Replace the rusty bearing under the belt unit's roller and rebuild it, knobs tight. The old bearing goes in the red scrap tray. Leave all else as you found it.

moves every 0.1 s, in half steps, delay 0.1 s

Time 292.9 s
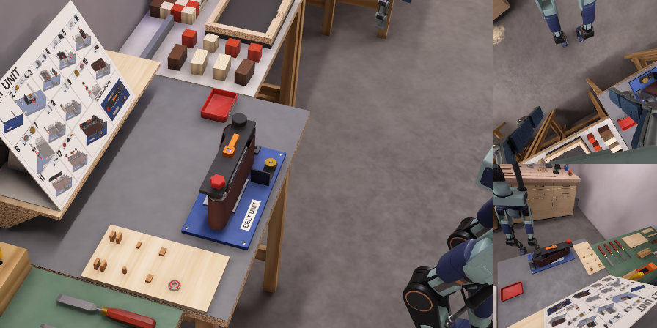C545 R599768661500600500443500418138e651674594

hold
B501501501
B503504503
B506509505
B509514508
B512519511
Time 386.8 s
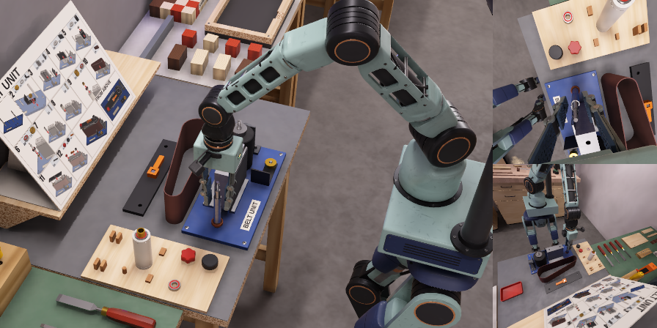C545 R491822551500600500405500530035e550690529

hold
hold
hold
hold
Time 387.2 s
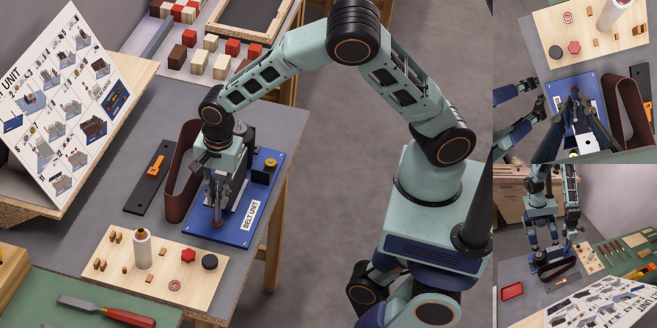C545 R491822551500600500405500530016e550690529

hold
hold
R501480498
R503458499
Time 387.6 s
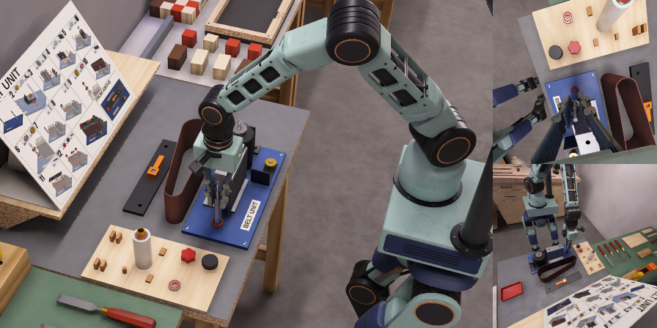C545 R491822551500600500405500530016e550690529

R502432501
R502414501
R500404500
R500404500
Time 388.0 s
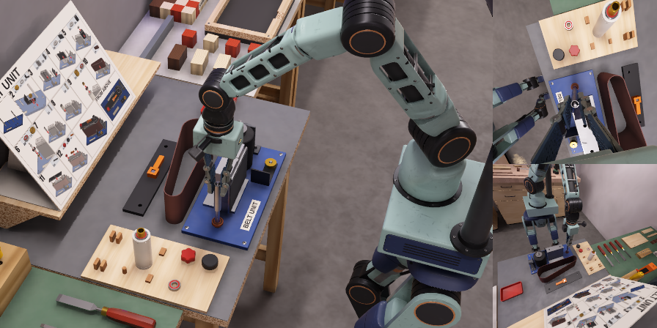C545 R491809551500600500405500530016e558684529

R500410500
R496422499
R483452495
R466488489
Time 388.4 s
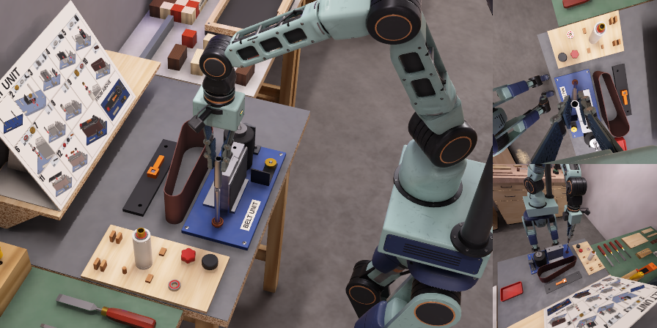C545 R491789550500600500405500530016e567679531

R445526480
R432552476
R424570476
R424578476
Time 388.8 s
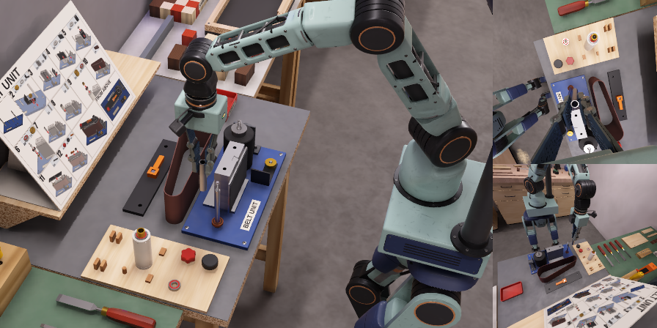C545 R481793547502600500405501530016e557685528

R424580474
R424578474
R430576476
R439572481
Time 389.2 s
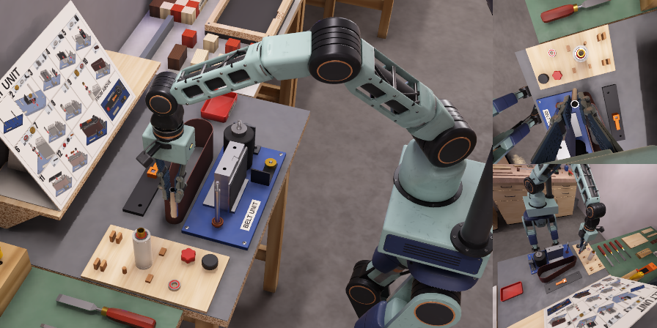C545 R465810541502600501405502530016e541700525

R456558486
R474542490
R489520496
R496506499
